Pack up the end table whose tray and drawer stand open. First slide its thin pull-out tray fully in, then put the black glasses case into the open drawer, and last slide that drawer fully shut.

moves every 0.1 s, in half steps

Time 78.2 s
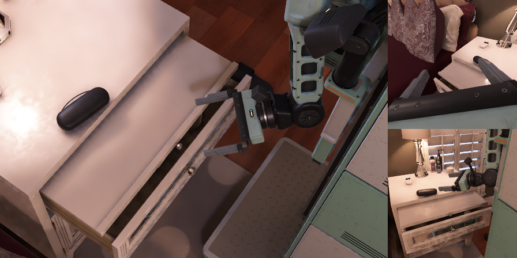C561 R523795410404528490485484597110e568702444

R499502497
R500516504500502496500
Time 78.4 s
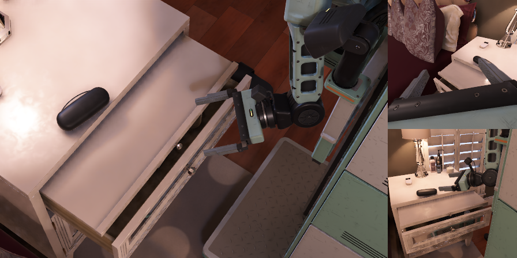C561 R523795411405528490485484597110e567702444

R499536518502506489479
R497562533502510480500
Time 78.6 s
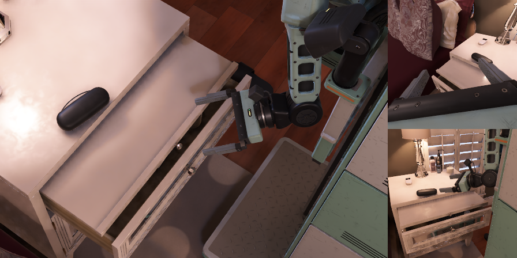C561 R523798412405531491486484598110e566703444

R496584546502512473460
R496596554504514470460
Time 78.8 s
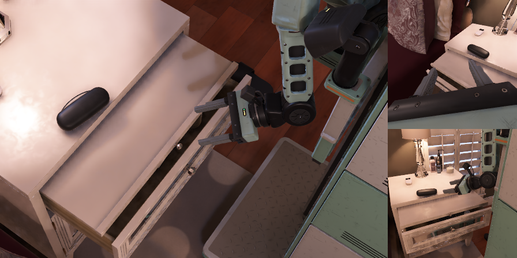C561 R522809419409542497489484598056e562706445

R498602557504516470460
R501604557502518469460
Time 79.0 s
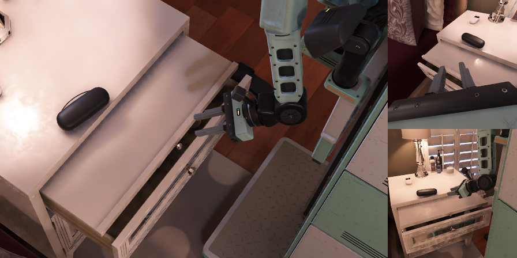C561 R522819425414551503493484598016e557710445

R502604555502518469470
R504602551502518469500e456536523
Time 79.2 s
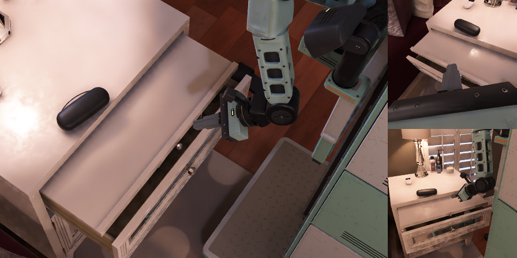C561 R523827429419558507497484599000e551715446

R504604551502518469500e453540523
R507602546501518471500
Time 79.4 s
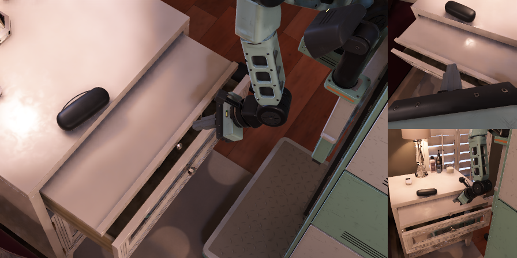C561 R523840436428568514503483599000e546720447

R508600545501520471500
R509584536501516475500
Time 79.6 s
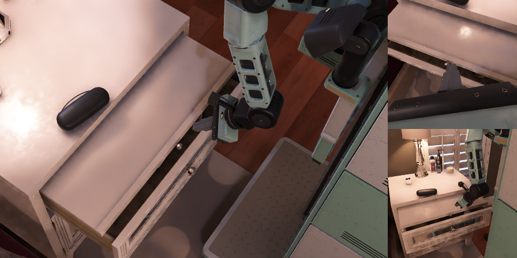C561 R524848440434573517506483598000e540727449

R507566527501512482500
R506540513500508488500
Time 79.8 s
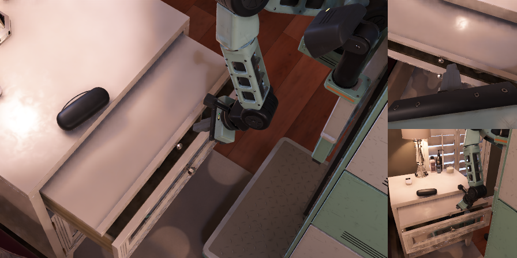C561 R525856444441578521510482598000e536731451

R502520504
hold
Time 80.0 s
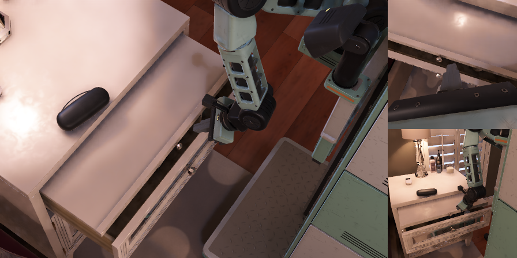C561 R525857444443579521511482598000e535733451

hold
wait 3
R499502495
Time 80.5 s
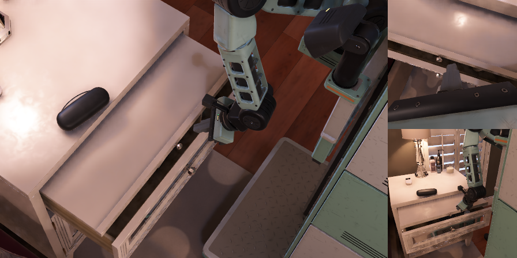C561 R525857444443579521511482598000e535733451

hold
hold
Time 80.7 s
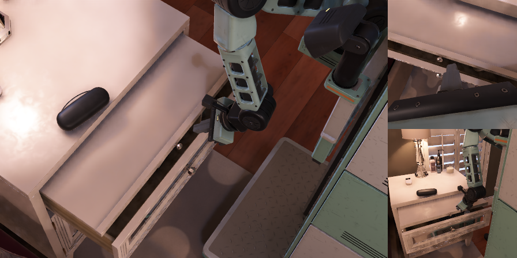C561 R525857444443579521511482598000e535733451

R498506496
R497526498
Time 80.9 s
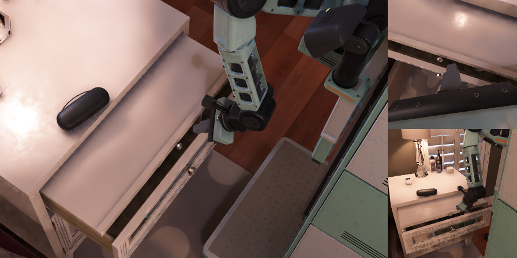C561 R525858444443579521511482598000e535733451

R496548500
R491568504
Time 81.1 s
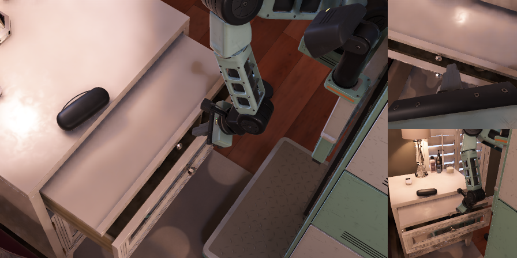C561 R525862444443579521511482598000e533738450

R484572507e474562505
R476552513502498501500
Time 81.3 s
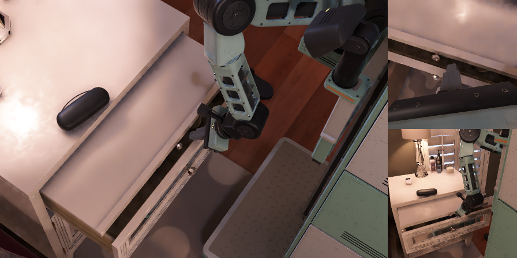C561 R523871445443579521511482598000e530745450

R468524518
R460506527502496501500
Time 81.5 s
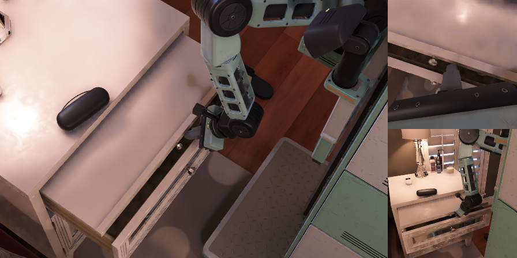C561 R520872447442579521510481598000e529748451

R453504532502494501500
R432504548504492500500
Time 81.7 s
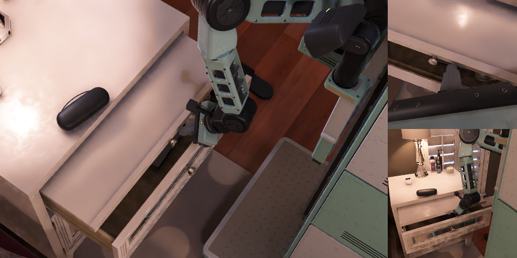C561 R515872451441579520507481598000e528747454

R420502555504488500500e492478568
R410502565506484501500
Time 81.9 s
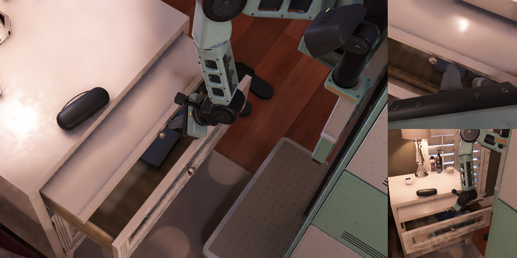C561 R506872456441579518502480598000e527746460

R411500563508482502500
R411500563508484502500
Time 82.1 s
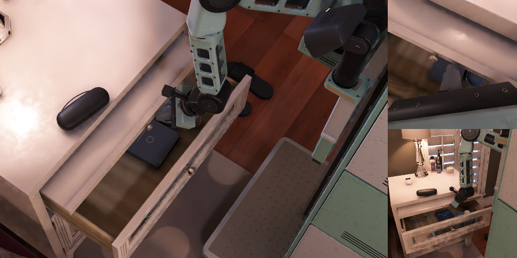C561 R498872463439578515496478597000e527745465

R412500564507484504500e497486571
R422500556505488503500
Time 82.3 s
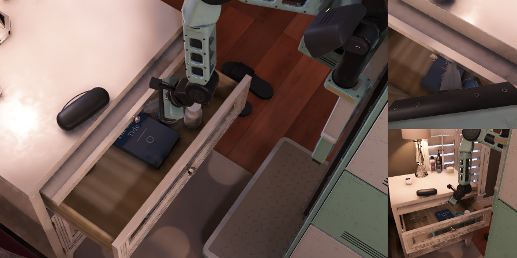C561 R489873469438577513490476597000e526745471

R435498545505492503500
R453498532
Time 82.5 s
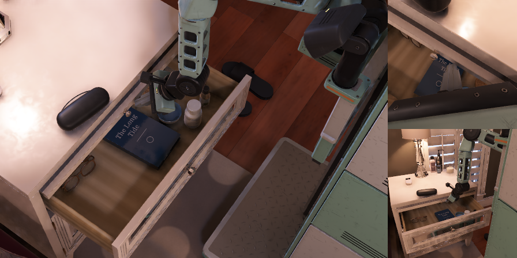C561 R483873473437577512488475596000e526745474

R464498525503498502500
R473498518
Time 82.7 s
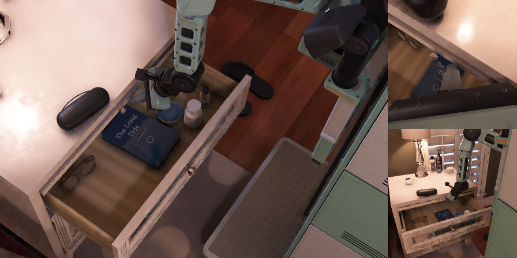C561 R481873475437577511487475596000e525745476

R476498516
R484498511
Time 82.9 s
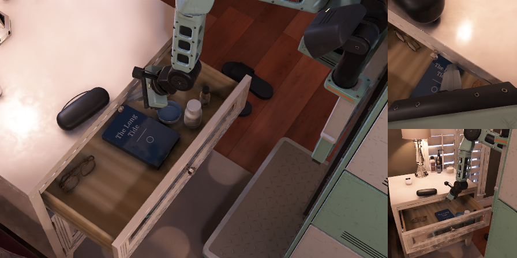C561 R479873476437577511487475596000e525745477

hold
hold
R498478499501500503500
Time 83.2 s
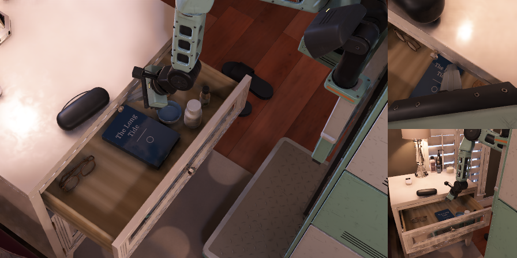C561 R479873476438577511486475596000e525745477

R506456490501496503500
R509430477497488501500e533422531
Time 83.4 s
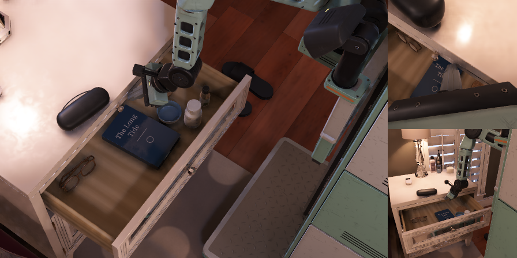C561 R480868475437577510485475596000e527741478

R507422469492478498540e542412546
R490418470489472498500
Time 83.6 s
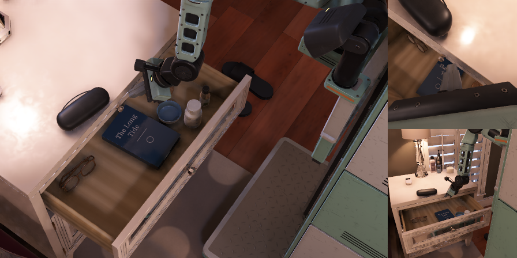C561 R481862473437577506481477595000e530733479

R476426474488468497540
R462434477488466497540
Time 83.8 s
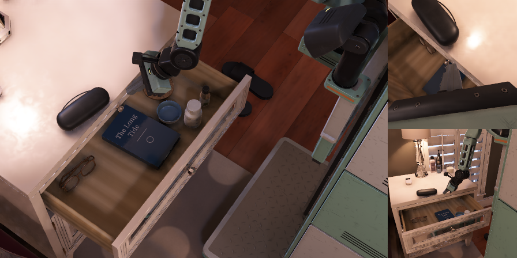C561 R479852470438578493468482593012e534727485

R450438482486466496540
R444446485486466496540
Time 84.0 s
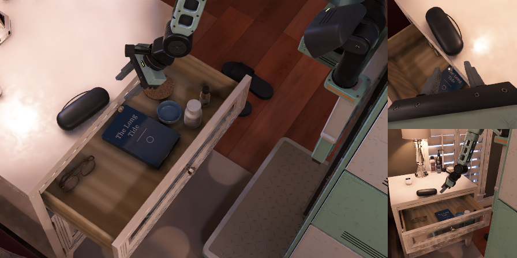C561 R474846468440578482457487589052e537724492

R439454489486466496540
R442470488485468498530
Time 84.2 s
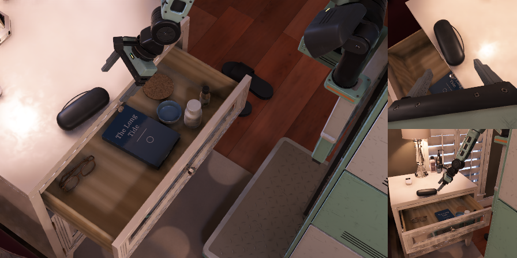C561 R468841467444578472446492584092e538725502

R450482491485470498500
R463492492487476499500
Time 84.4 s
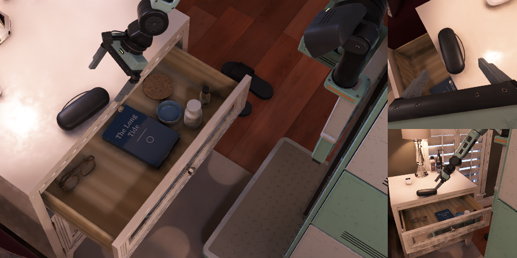C561 R463839466448577462438496578110e539730513

R475498494488484500500
R490502494493492500500
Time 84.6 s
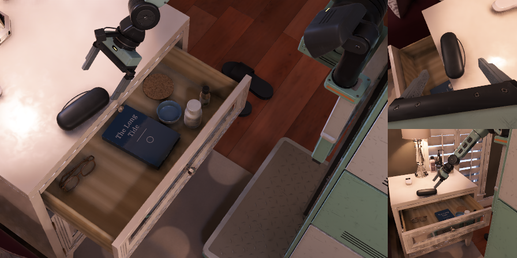C561 R460838466451575456433499574110e539736520

hold
hold
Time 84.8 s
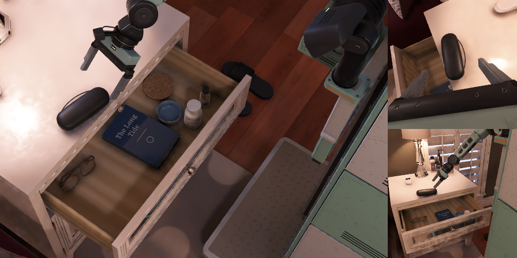C561 R460838466451575455432500573110e539737521

R499504497
hold
hold
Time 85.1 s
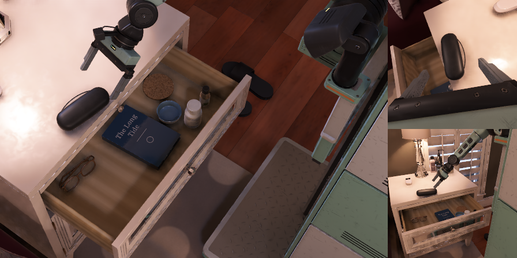C561 R460838466451574455432500573110e539738522

R488520488
R475538480
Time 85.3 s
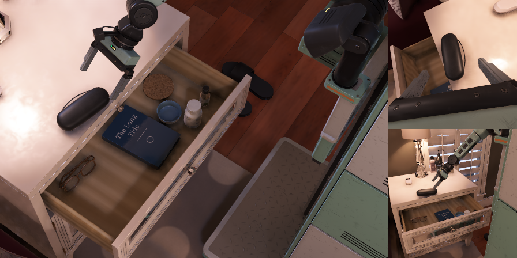C561 R459839465451574455432500573110e538739521

R463554468
R461558465
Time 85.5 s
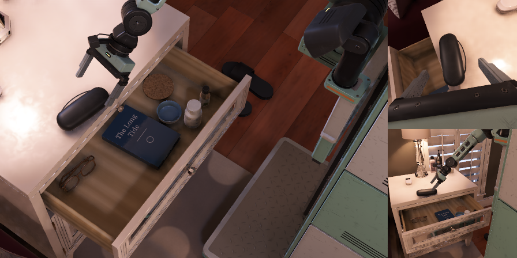C561 R457843463451575454432500573110e534744518

R465556465
R472546474
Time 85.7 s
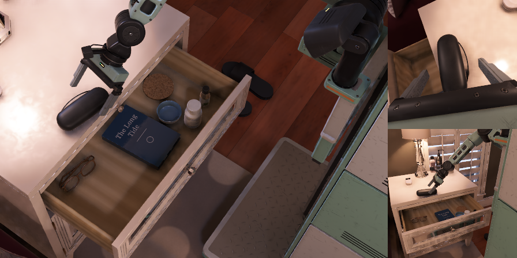C561 R452850459451575454432500573110e531750515

R477536477
R482528480
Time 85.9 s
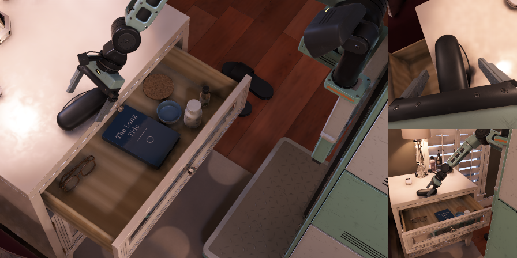C561 R449854457451575454432500573110e529754513

R488518488
hold
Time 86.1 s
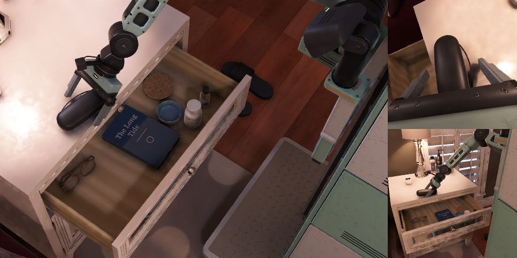C561 R448856455451575454432500573110e528756511

hold
hold
R501502498500500500460
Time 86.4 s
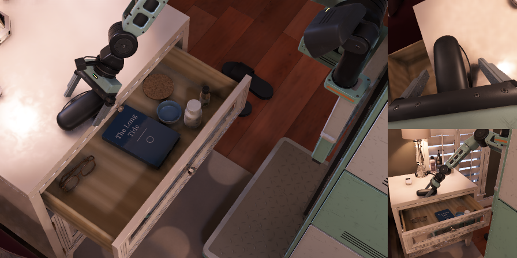C561 R448856456451574454432500573110e528756511

R501502498500500500460
R499502497500500500460
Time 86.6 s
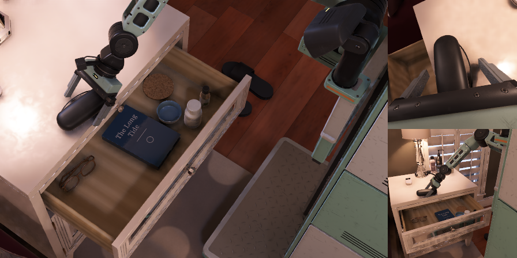C561 R448856456451574454432500573102e528756512

R499502497500500500460
R499502497500500500460
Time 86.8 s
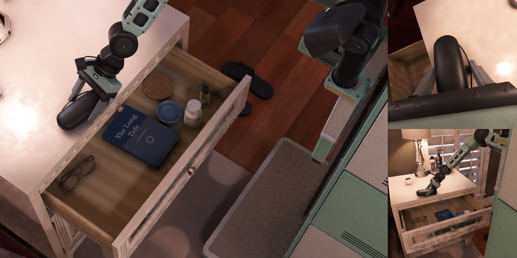C561 R448856456451574454432500573072e528756512

R499502497500500500490
R499502497500500500490
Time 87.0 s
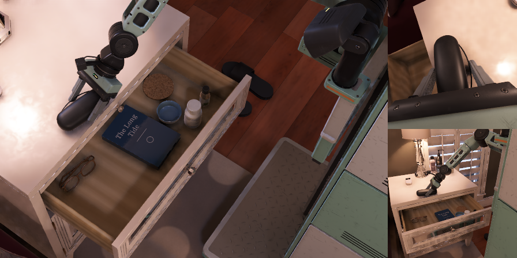C561 R448856455451574454432500573071e528756512

R499502497500500500490
R500490496500500500490
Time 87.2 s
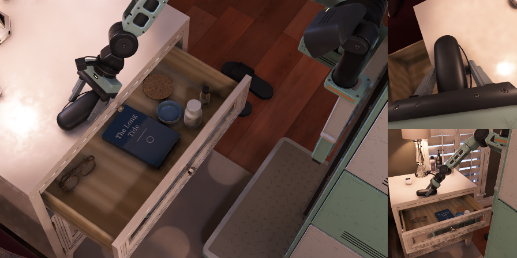C561 R448856455451574454432500573069e528756512

R502466492500500500490
R511448474
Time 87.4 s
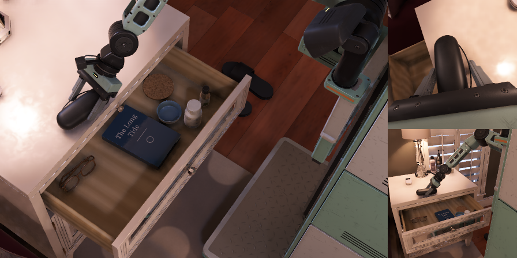C561 R448854455451574454432500573069e528753512

R526442448503498499500
R540460421
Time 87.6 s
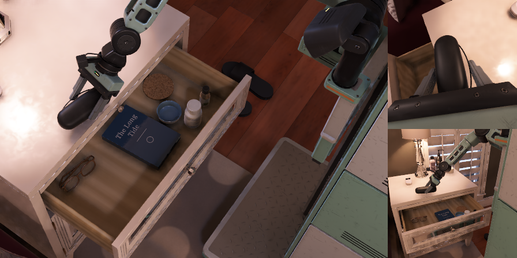C561 R451847451451574454431500573069e529747508

R546490408500496500500
R547524407
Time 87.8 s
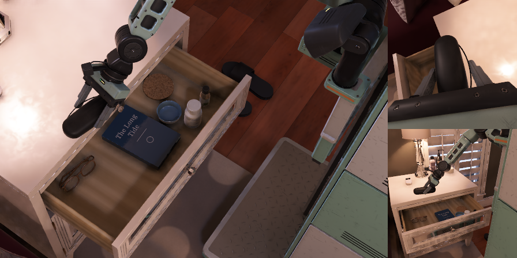C561 R455845442452574454431500572069e529742501

R547548409500496500500e494496456
R542564418
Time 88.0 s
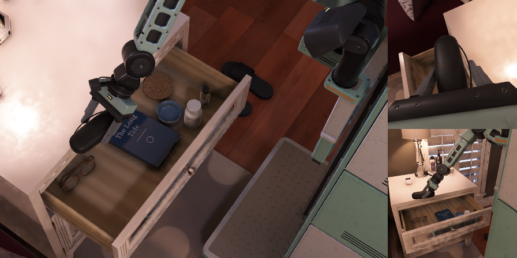C561 R460849433452574453430500571069e527742493

R536578428
R529578445500498500500
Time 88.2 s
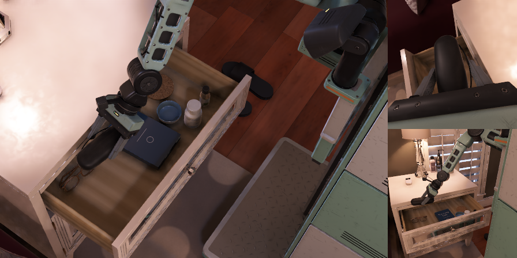C561 R464856425453574453429500571069e525746486

R519570460
R511546478
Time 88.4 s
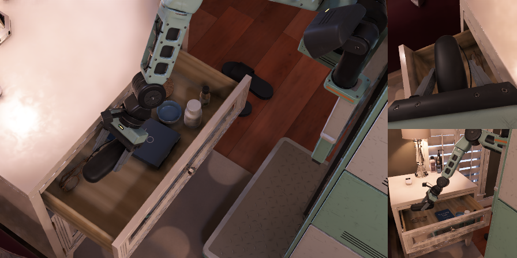C561 R466864421453574452429500570069e523752483

R504524489
R500506496
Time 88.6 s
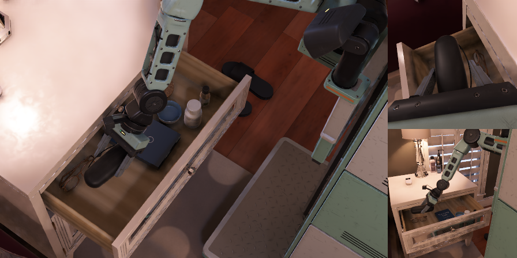C561 R467866420453574452429500570069e523754482

hold
hold
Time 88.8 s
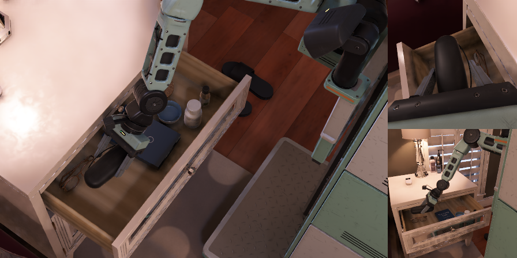C561 R467866420453574452429500570069e523754481

R497528498
R494556499500502500500
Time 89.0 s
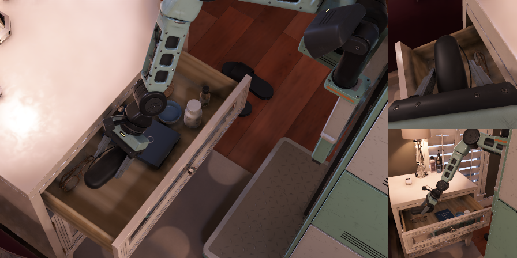C561 R467868420453574452429500570069e522755481

R494586499
R492598498500504500500e489574514
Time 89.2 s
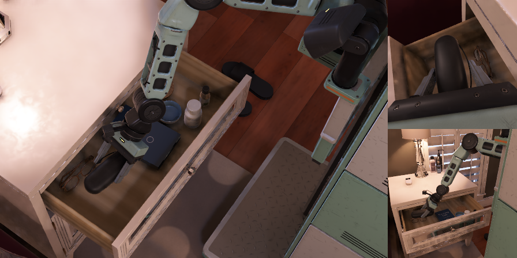C561 R466878420453574453429500571069e521763481

R495612497
R495614497
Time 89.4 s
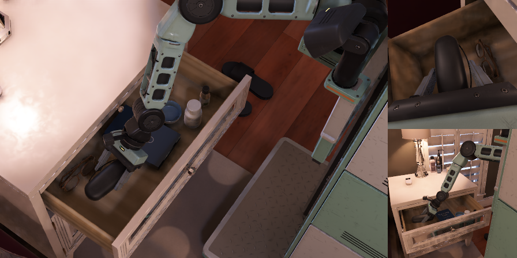C561 R466890419452574453430500571069e520773480

R496606500500502500500
R497592498
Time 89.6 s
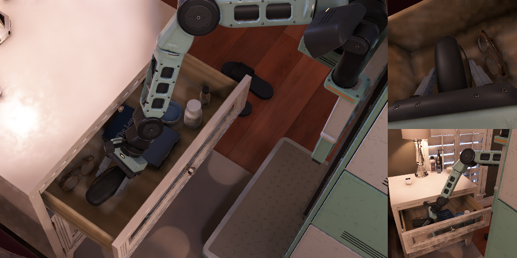C561 R465900420452574453430500572069e520784480

R498568499
R498548499
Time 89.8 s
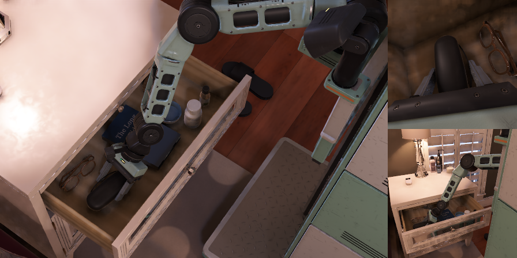C561 R465906420452574453430500572069e521792480

R498530499
R499522497502500501528e501496514
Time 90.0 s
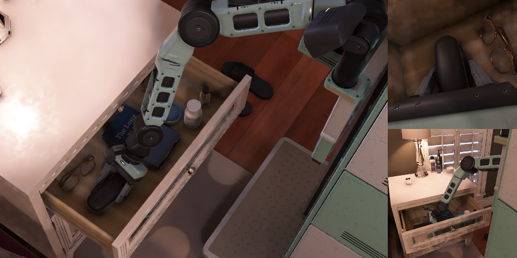C561 R465909420452574453430500572069e522796480

hold
R499506497500500500500
